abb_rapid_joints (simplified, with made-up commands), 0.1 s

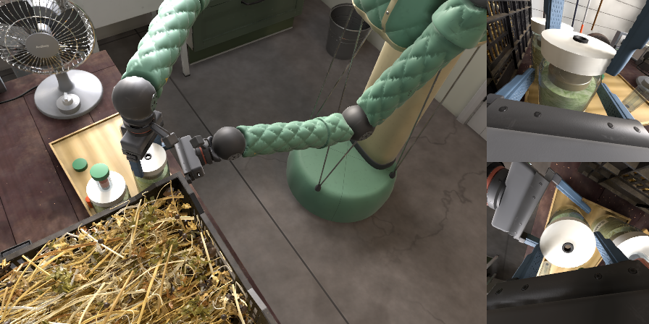R joints 78 0 -80 53 -106 90 -82, 950 161 949, 0 0 -100, 72 70 0, 87. L joints 16 -7 1 96 6 -33 166, 945 161 885, 98 -11 -18, -11 -99 0, 110. Torso joints 729. Base. Camera 1039 751 1771, -30 -48 -82, -89 44 6
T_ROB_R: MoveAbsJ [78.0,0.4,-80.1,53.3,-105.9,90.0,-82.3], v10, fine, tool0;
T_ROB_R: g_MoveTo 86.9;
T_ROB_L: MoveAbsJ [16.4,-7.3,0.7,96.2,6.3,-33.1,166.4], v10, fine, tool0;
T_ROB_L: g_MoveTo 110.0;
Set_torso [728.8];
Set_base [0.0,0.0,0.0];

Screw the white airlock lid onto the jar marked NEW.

T_ROB_R: MoveAbsJ [77.9,0.5,-80.1,53.3,-105.9,89.8,-82.3], v10, fine, tool0;
T_ROB_R: g_MoveTo 74.1;
T_ROB_L: MoveAbsJ [16.3,-7.9,1.1,96.1,5.5,-33.0,166.5], v30, fine, tool0;
Set_base [-0.2,0.0,0.0];
